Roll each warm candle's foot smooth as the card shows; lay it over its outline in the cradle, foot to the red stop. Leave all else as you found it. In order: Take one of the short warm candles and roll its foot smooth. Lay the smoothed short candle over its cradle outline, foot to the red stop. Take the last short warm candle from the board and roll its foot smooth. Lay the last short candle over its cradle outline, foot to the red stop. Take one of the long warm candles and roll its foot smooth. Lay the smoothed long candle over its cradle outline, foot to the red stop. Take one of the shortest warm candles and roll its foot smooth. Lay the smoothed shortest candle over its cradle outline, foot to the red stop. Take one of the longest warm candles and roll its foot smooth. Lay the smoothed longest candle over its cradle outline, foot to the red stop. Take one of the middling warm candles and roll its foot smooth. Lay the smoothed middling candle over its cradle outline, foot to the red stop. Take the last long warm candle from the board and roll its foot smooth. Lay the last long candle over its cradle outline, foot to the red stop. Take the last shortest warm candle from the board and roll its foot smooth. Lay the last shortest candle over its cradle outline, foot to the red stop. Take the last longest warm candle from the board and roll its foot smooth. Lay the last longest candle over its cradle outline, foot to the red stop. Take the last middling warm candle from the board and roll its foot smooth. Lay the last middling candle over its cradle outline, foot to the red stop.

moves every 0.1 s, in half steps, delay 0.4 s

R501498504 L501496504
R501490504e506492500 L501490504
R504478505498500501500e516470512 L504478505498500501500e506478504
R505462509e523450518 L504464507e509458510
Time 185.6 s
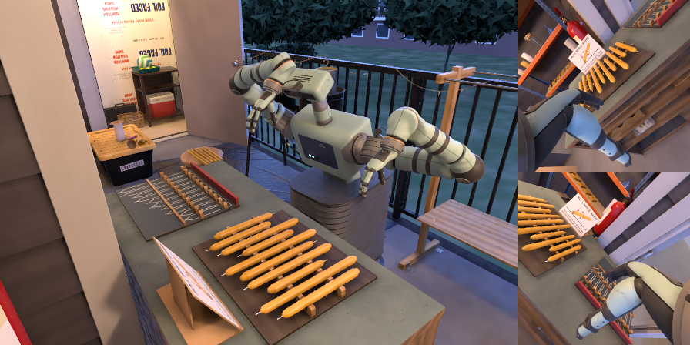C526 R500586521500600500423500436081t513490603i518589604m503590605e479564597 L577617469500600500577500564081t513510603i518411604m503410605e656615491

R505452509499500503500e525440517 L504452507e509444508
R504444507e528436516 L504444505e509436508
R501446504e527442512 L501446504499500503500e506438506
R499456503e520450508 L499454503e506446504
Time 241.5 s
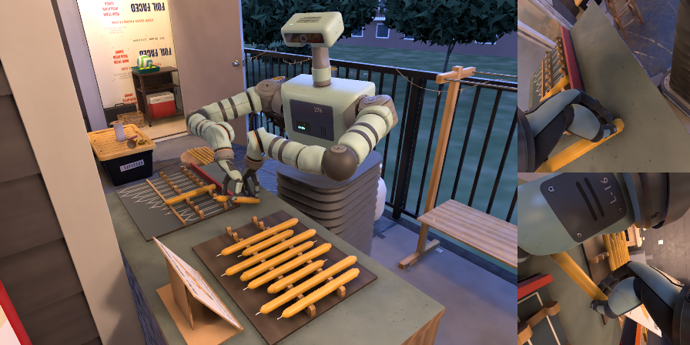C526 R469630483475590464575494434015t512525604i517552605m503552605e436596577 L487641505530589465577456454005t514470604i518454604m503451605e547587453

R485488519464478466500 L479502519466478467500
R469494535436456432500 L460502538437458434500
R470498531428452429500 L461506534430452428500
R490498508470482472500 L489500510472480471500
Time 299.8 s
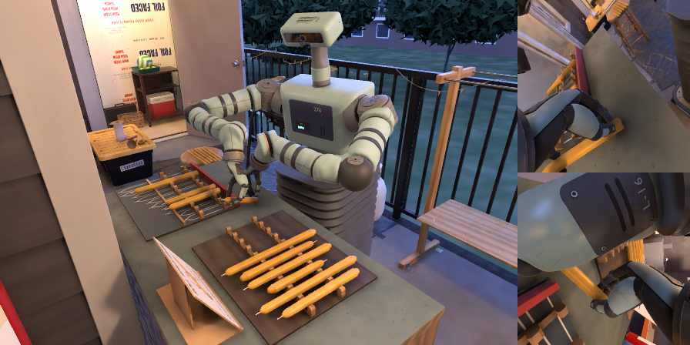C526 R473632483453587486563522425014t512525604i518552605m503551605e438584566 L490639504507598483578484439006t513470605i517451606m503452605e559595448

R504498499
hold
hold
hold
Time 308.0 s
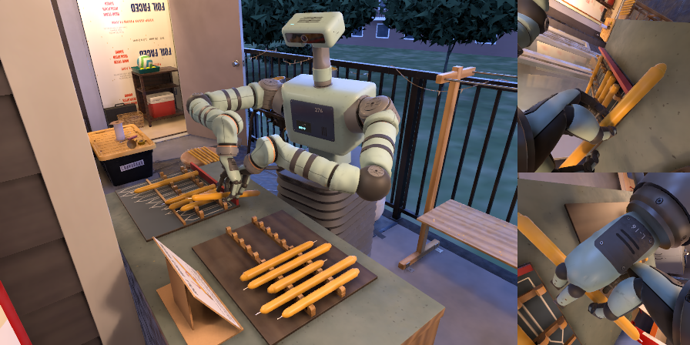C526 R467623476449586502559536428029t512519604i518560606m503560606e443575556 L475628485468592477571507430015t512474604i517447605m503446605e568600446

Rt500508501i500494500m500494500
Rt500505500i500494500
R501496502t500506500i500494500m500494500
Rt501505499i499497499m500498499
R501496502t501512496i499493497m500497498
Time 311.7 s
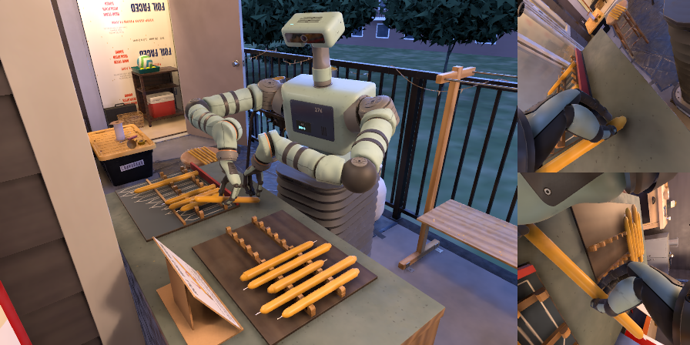C526 R467627477451587491561527425015t513527604i519554605m504554605e440581562 L491638503506598483577485437009t513472605i517450605m504450605e560595447

R508498493530522534500 L513506489529518533500m500500501e588578493
R513498489536526539500 L516510484535520537500t500501500
R512496492526520529500 L512512484528516529500m500500499
R499492504489492491500 L494506500491492490500
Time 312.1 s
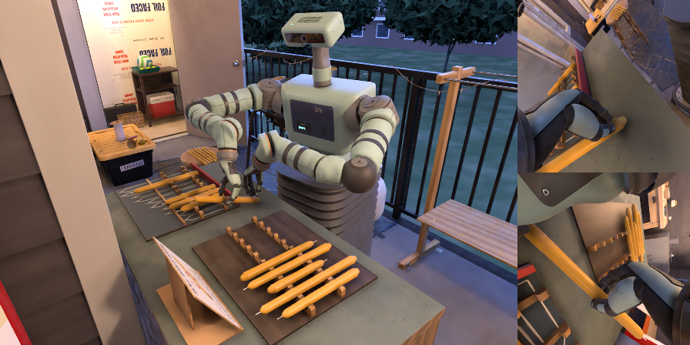C526 R467627477448585494558530424015t513527604i519553605m504554605e442579558 L490638503503599485576488436004t513469604i517453605m504451605e564598446

R485488518450466449500 L477502520450464451500
R471492528433454429500 L462504531433454429500m500503499
R473498526435454431500 L465506528435456431500m500503499
R492498507480488483500 L494498506482488483500m500502500
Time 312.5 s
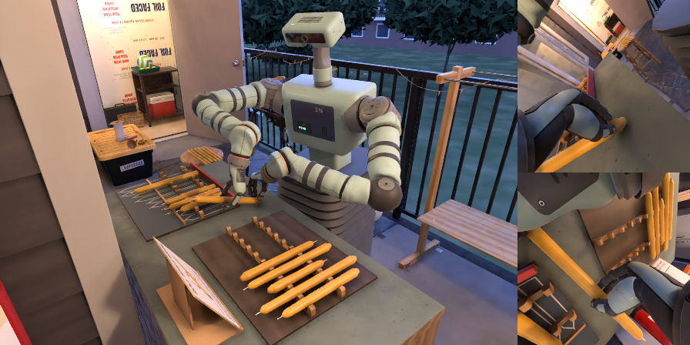C526 R469627476435575512543550425015t512527604i519554605m504554605e447573550 L492640501487599501570510430008t513470604i517452605m504448606e573607447

R515496489535528543500 L524490482538526545500t499495499m500500501
R535496472565544569500 L545492464565546571500t499495499e685638442
R531496473565546571500 L543498463565546571500
R508492498521516527500 L511502488521514525500t499496499m500501499
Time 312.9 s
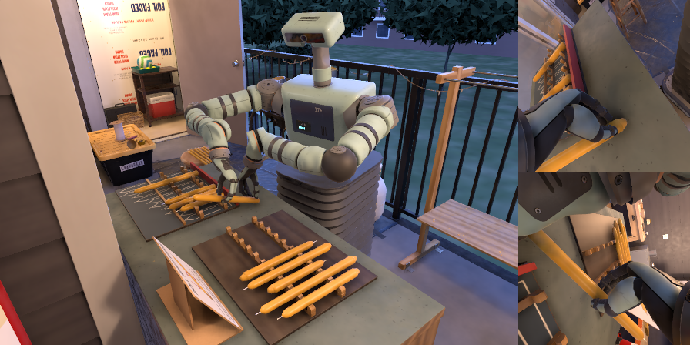C526 R465627479469590470571501430015t513527604i519554605m504554605e436589573 L486641505527591468579460454009t513473605i517452605m504451605e546587454

R485488519466476465500 L479502519466476465500
R469494533437456430500 L458504539438456432500m500504498
R468498531432452425500 L459506534432452425500m500504499
R489498510470480472500 L488500508472480471500
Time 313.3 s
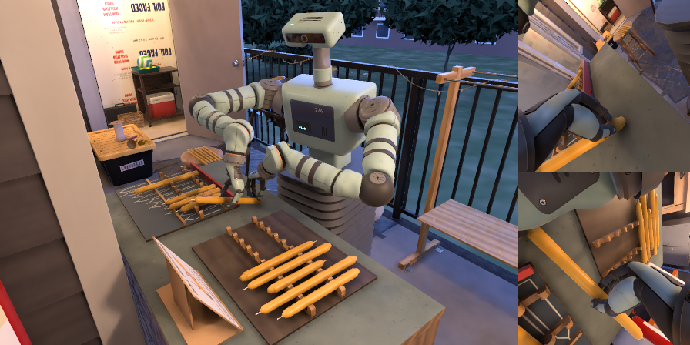C526 R470627475433572515540553425015t512527604i519554605m504554605e448573549 L493640500483599504569515429008t513470604i517451605m503448606e574607446

R515496487526522534500 L524492482531520536500m500501500
R537496471561542566500 L546492466564544568500e678634438
R535498472568548575500 L545498462568548575500t499496499
R511494494531524536500t503518493i498487495 L516502484531522538500
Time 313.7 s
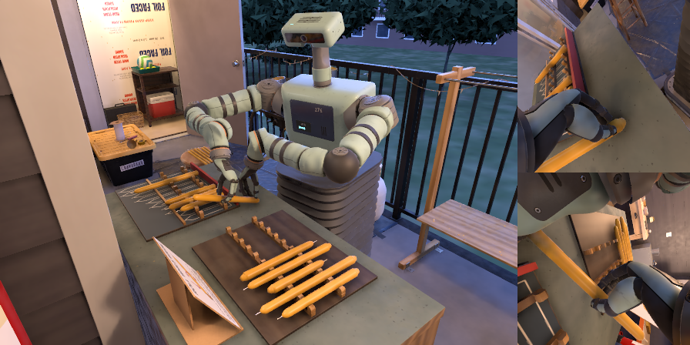C526 R464627480472591468572498431015t512527604i519554605m504554605e436589574 L486641506530589466579456456008t513472605i517451605m503451605e545586455

R487488517476484476500 L483502514476482476500
R471494533442458437500 L461504536441460435500m500504499
R468498531431450424500 L457506537431452424500m500504499
R485498513459474459500 L482502514460472460500m500503499
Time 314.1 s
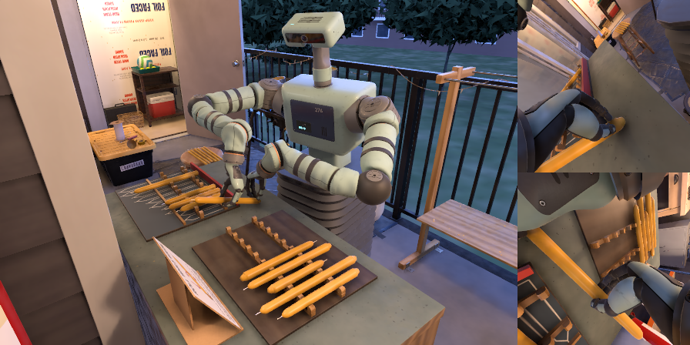C526 R470627475433573514541552425015t512527604i519554605m504554605e448572549 L493640500484599503569514429007t513469604i517451605m503448606e575608446

R510496491516514522500 L515494487518512524500t500493499m500501500
R534496474558538561500 L541492470558540563500m500499500
R536498469568548575500 L546498462568548575500
R515496489541530550500 L522502478541528548500t500496499
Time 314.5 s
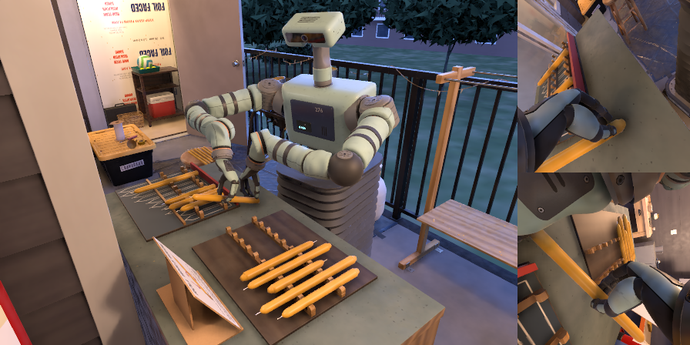C526 R464627479472590468572498431015t513526604i517553605m504553605e436589574 L486641505529589466579457456008t512472605i517451605m503452605e544586455

R492490513486492488500 L488502508488490489500t500498499
R474492530445464440500 L464502533447464441500t500500499m500504499
R467498534432452425500 L455506538432452425500m500505498
R478498518450466449500 L475506521452466448500m500504499e373416562
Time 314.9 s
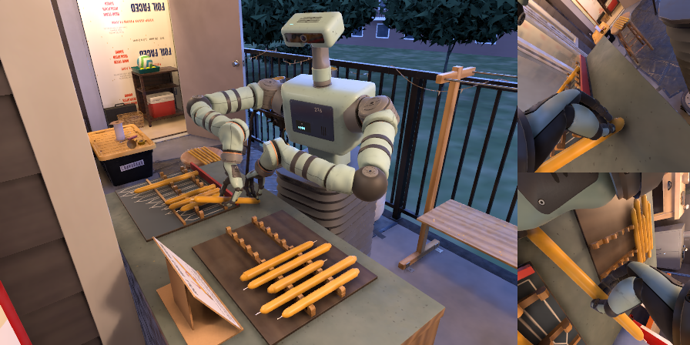C526 R470627475434574513543551425015t512526604i517553605m504554605e449572548 L493640500485599501570511430005t512468604i517451605m503448606e575607446

R504496494505506509500 L510496492508504510500m500501500e527526487
R531496477552536557500 L536492474553536559500m500499501e649610439
R538498469568548573500 L546496462568548575500t500495499e689636455
R522496482550538557500 L529500472550536557500t500496499
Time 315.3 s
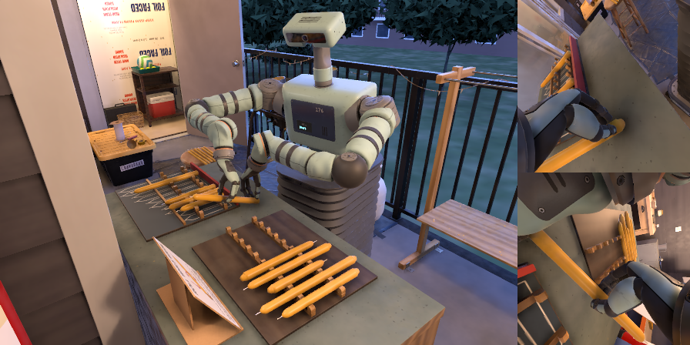C526 R465627479469590471571501430015t513526604i517553605m504553605e435589575 L487641505527591468579460454009t513473605i517451605m503452605e544586455

R494492508499500503500 L495502504499498503500
R475492527452466448500 L469502529452466450500m500503499
R465496534432454425500 L456504539434454427500t500499500
R474498523442462439500 L468504525442460439500m500504499
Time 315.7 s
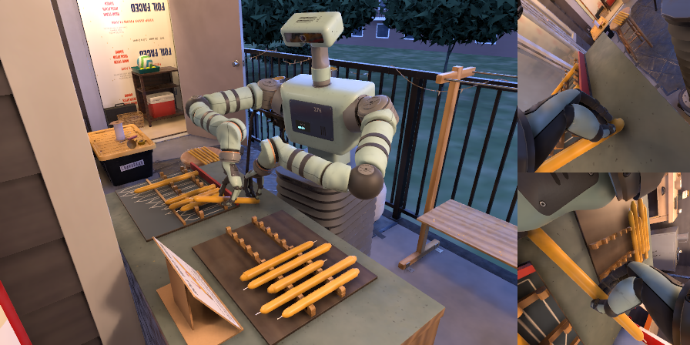C526 R470627475433573515541552425015t512526604i517553605m504553605e449572548 L493640500483599503569514429006t513468604i517451605m503449606e576608446

R500496500494498496500 L501498497492496496500m500502499
R525496481546532550500 L532492477546532550500m500500499
R538498469566546573500 L547494464570546572500t499494499m500499500e691640448
R527498479560542567500 L534500468560542567500
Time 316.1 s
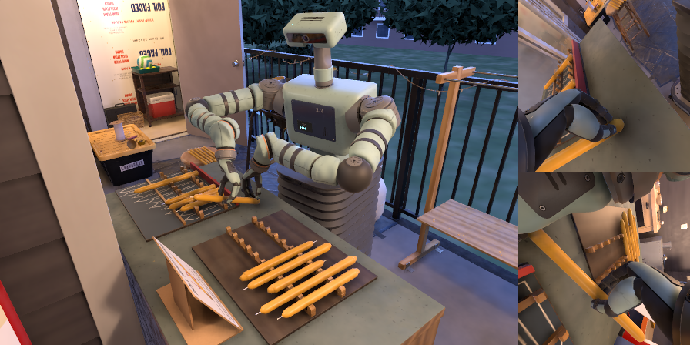C526 R465627479468590472570504429015t512526604i517553605m504553605e435589575 L487641505525592469579463452008t513472605i517451605m503451605e544586455

R501492504509508514500 L503502495509506514500
R480492523458472455500 L474502525459470457500t499499500
R465496534435456429500 L456504539435456431500m500505499
R469498527435456431500 L461506529438456432500t499498499
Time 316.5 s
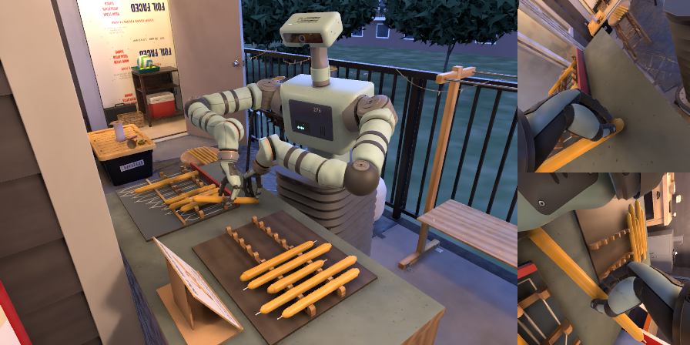C526 R469627476437577509546547425015t512526604i517553605m504553605e449571548 L492640501489599498572506431006t513469604i517451605m503449606e576608446

R495498504482488483500 L494500502484486482500
R520498483537528543500 L527492481539526544500m500499500
R537498471565544569500 L546494466565546571500t499494498m500499500
R532498475565546571500 L541500466566546573500t499495499e680634477
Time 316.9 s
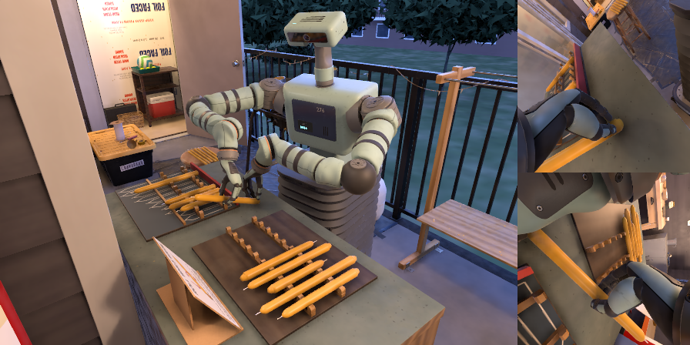C526 R465627479472591469572499431015t512526604i517553605m504553605e436588574 L487641505529590467579458455009t513473605i517451605m503452605e544586455

R506492498521516527500 L510502491521514527500e563552499
R483488520466478467500 L478500518466476467500e410444508
R467494534436458432500 L457502537438458432500t499500500m501505499
R467500529430452426500 L459506534434452425500
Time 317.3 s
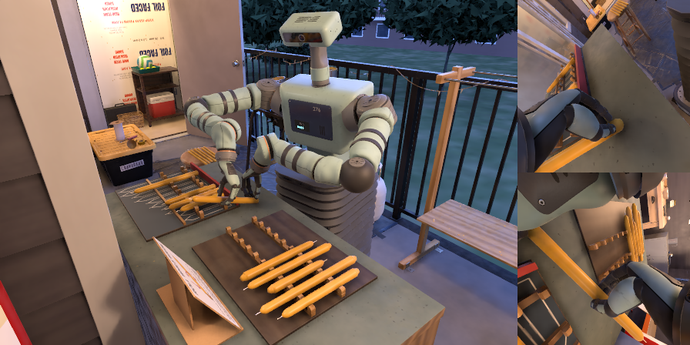C526 R468627476439579506549544425015t512526604i517553605m504553605e448572548 L492640501492600496573503431006t513469604i517451605m503449606e575607446

R490498509471480469500 L489500510472478471500
R515500489529520531500 L523490488531520532500m499500500
R532498477542528545500t501519494 L538484481544530545500m500499500
R522494484523516524500 L526484489523514524500t500496499m500499500
